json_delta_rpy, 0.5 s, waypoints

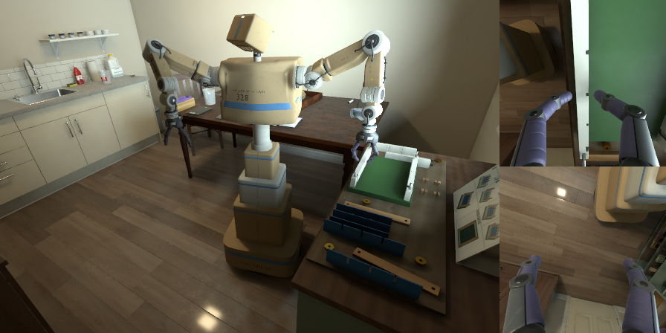R 296 -367 148, 0 0 -100, 0 100 0, 126, tips 0 -74 146, 0 74 147. L 183 544 92, -1 -1 -100, 23 97 -1, 34, tips 0 26 146, 0 -25 147. Base. Camera 1384 407 713, -82 -29 -49, -30 95 -6

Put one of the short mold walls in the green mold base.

{"right": {"position": {"x": -0.3, "y": -0.6, "z": -0.1}}, "left": {"position": {"x": -45.7, "y": 30.5, "z": 36.5}, "rotation": {"roll": 0.1, "pitch": 0.1, "yaw": 15.5}, "thumb": {"thumb_x": 0.0, "thumb_y": 0.3, "thumb_z": 0.0}}, "base": {"forward": -0.2, "left": 0.0, "turn_left": 0.0}}
